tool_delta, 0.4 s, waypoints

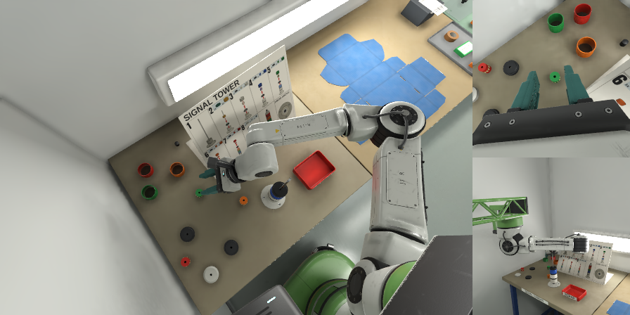R -79 727 167, -71 70 -11, -15 0 99, 43. Base. Camera 860, 2 94 33, 100 -2 0

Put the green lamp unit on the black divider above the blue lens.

R459500564498498501500
